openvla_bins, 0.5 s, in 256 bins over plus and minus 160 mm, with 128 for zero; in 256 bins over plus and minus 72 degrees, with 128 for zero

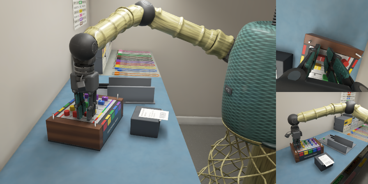R -182 72 820, -5 92 38, -97 -13 20, 23. Base. Camera 511, 4 -92 -38

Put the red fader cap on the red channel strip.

127 147 136 128 128 128 1 128 128 128
